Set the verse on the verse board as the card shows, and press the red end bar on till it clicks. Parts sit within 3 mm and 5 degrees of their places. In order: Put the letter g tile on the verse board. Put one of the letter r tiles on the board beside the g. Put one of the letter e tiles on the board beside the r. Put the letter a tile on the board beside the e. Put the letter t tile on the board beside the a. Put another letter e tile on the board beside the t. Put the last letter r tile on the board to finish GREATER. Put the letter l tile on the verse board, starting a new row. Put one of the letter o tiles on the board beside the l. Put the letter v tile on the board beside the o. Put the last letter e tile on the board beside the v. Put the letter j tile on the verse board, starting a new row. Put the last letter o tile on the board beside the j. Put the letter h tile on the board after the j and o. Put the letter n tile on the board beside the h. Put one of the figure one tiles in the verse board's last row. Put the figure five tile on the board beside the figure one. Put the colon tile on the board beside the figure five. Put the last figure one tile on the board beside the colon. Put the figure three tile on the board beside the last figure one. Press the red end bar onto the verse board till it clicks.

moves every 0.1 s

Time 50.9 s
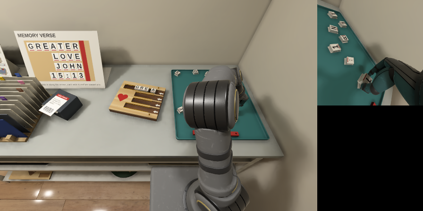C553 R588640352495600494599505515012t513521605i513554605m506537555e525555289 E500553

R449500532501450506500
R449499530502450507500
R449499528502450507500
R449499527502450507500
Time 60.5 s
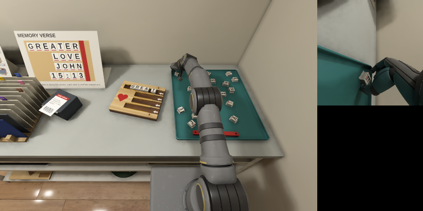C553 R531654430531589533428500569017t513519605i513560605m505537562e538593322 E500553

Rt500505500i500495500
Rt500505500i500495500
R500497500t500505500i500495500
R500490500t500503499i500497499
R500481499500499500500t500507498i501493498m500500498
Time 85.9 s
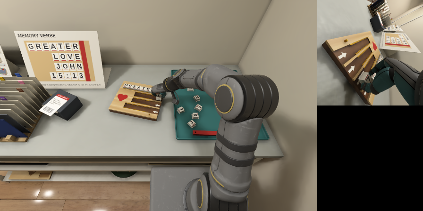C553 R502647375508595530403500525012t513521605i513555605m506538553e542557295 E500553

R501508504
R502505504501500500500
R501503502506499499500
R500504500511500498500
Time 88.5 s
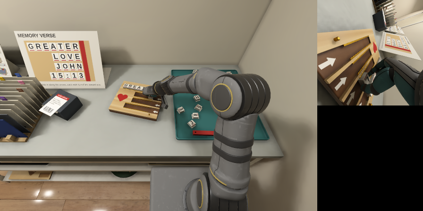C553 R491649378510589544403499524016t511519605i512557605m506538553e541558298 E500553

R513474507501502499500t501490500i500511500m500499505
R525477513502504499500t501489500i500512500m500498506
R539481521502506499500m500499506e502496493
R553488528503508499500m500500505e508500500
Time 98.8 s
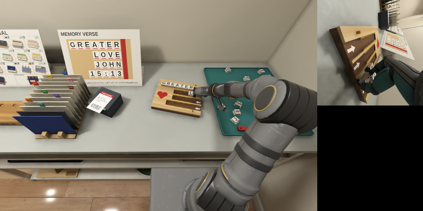C553 R555647385513581557403500523012t514521604i513554605m506537553e565557296 E500553

R488502501504500499500
R484501503
R483500504
R481500504
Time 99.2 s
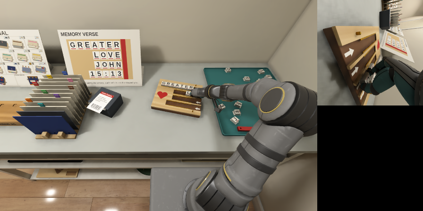C553 R551648385514579560403500523012t513521604i513554605m506537553e566557295 E500553

R482500504
R484500504
R487500503
R491500502
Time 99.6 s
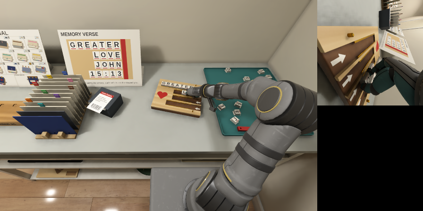C553 R546648386514579560403500523012t513521604i513554605m506537553e565557296 E500553

hold
hold
hold
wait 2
Rt501507499i500493498
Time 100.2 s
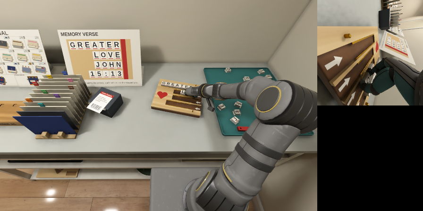C553 R544648387514579560403500523012t513521604i513554605m506537553e565557296 E500553

Rt500499500i500499500
Ri500501500
R501498501t500499500i501502500
R501491501t500499500i500502500
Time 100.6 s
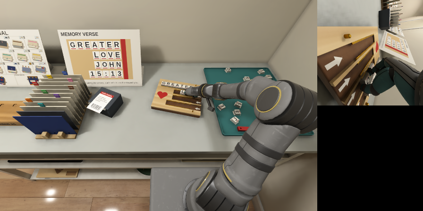C553 R544648387514579560403500523015t513519604i513556605m506537553e565557296 E500553

R501483500t500498500i500503500
R506476498499503500500t500492500i500510500m500499503
R513474496497508501500t500488500i500514500m500500505
R527476492493516502500t500491500m499500506
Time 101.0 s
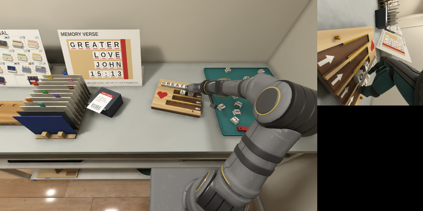C553 R547641386516580558404500527028t512511604i513567606m506537556e562554293 E500553

R541481488490524504500m499500505
R556488483487533506500m500500505
R567493480485540509500
R574496478485544511500m500500502
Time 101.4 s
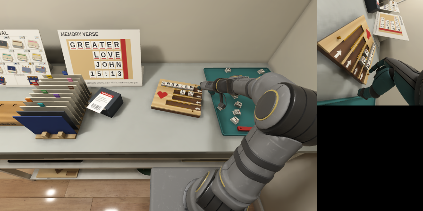C553 R564637380527588539419500559033t512508604i513571605m506537562e558550288 E500553

R577498477486545513500
R579498477488545515500
R579499476489546517500
R580499476491546518500
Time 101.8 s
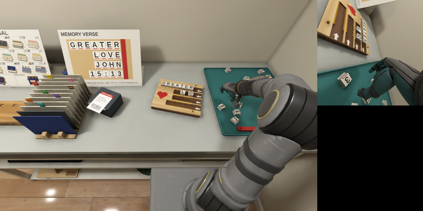C553 R589637372524596513456499590034t512508604i513571605m505537562e558550286 E500553

R580499475493546518500
R581499474496546519500
R581500473499546519500
R581500473501546519500
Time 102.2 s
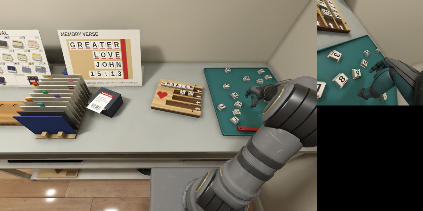C553 R610637365509600500499500600034t512508604i513571605m505537562e563552289 E500553

R581500473503545519500
R579502473506544518500
R575506474507542516500
R564511477508536513500
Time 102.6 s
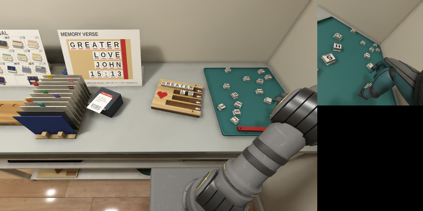C553 R637638356488599507550500586034t512508604i513571605m505537562e571558291 E500553

R551515482507529510500
R537517488505520506500
R525516493504513503500
R514512498502507501500
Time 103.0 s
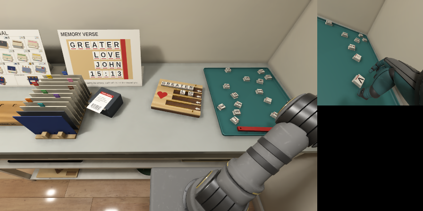C553 R649643352483597516568500573034t512508604i513571605m505537562e578563293 E500553

R507507500
hold
hold
R500500501500500500500
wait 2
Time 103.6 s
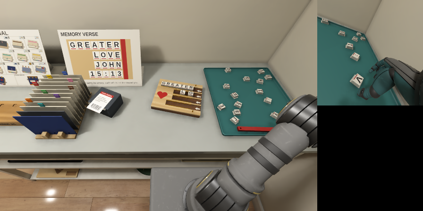C553 R650645353483597516569500572034t512508604i513571605m505537562e580564293 E500553

hold
hold
hold
R499500500
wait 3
R495507506t500503500i499497500
R492513511t500505500i499495500
R491518512501499501500t500505500i500495500
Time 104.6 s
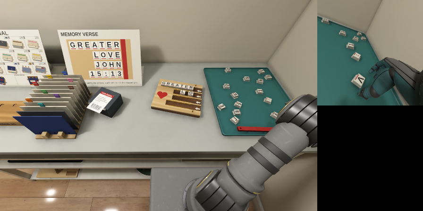C553 R650645353483597517569500572032t512509604i513570605m505537562e580565294 E500553

R493518510t500505500i500495500
R497516505t500504500i500495500
R498512503500500500500t500504500i500495500
R499507501t500504500i500494500
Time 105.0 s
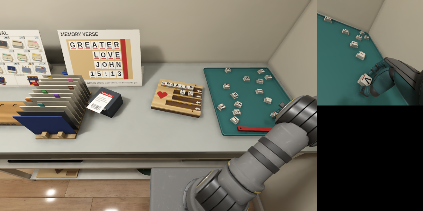C553 R648651356482597517569500573024t513514604i512564605m505537562e581567294 E500553

Rt500504500i500494500
Rt500504500i500494500
Rt500504500i500494500
Rt500504500i500494500
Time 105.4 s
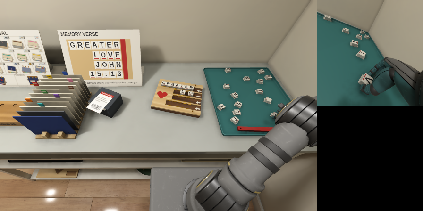C553 R647652356482597517569500572016t513518604i513557606m505537562e581567295 E500553

R500497500t500504500i501494500
R500490500t500503500i501496499
R499481501t500507498i501492497m500500499
R494474503499496499500t501512497i502488496m500500497
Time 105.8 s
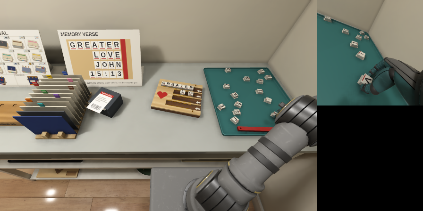C553 R647650356482597517569500572014t513519605i513554606m505537562e580566294 E500553

R487471505499491499500t501513496
R473473510499482499500t501514497i501488497m500500497
R459476514499473498500i501488496m500500497
R444480519499463498500t501512497
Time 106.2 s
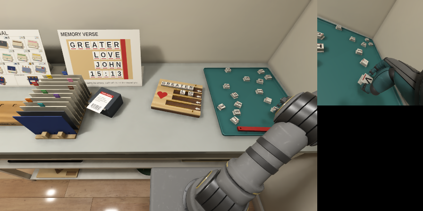C553 R641642358481597513557500582012t513521604i513554606m505537558e577562293 E500553

R433484523498455497500i502487496m500500497
R426489525499450497500
R423493526499448497500
R422497526500448497500t501513497m500500498
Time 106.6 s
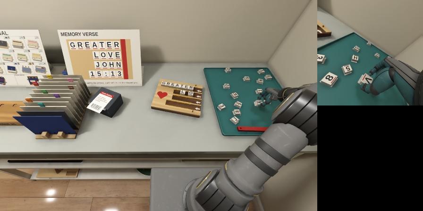C553 R622638364481598504518500598012t513520604i513554605m505537556e573560292 E500553

R422499526500448497500
R421500526501448497500
R421500525501448497500m500501498
R421499525502448497500
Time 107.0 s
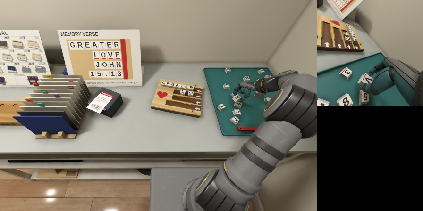C553 R598637372486599494463500593012t513521604i513554605m505537554e571561297 E500553

R422500524502449498500
R424500523503450498500
R429501522503453499500
R438502519503459499500
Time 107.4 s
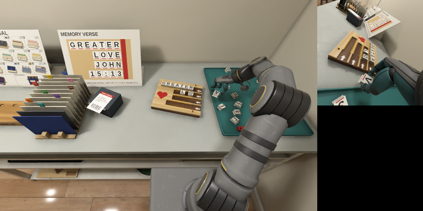C553 R571637380494599491416500554013t513521604i513554605m505538553e568566305 E500553

R450505516502467499500
R464508512501477500500
R476511509501486500500
R486510505
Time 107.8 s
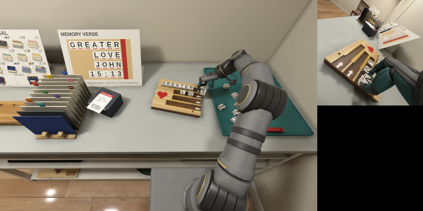C553 R558639384498600491403500526013t513521604i513554605m505538553e565572312 E500553

R493507503501497500500
hold
R499501501
hold
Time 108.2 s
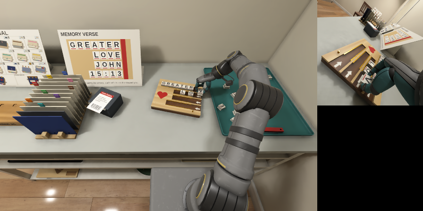C553 R556641385498600492403500523013t513521604i513554605m505538553e565573313 E500553

hold
hold
R499506499
R498512499499500500500
R498515498
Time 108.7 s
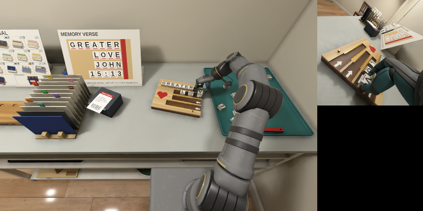C553 R555643385498600491403500523013t513521604i513554605m505538553e565573313 E500553

R499513498
R500509497
R500505496499500500500
R500503498495500502500
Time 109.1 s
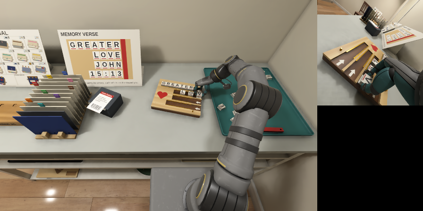C553 R555646384498600491403500523013t513521604i513554605m505538553e565574314 E500553

R500503501490500503500
R499504504487500503500
R497505505488499503500
R493504504
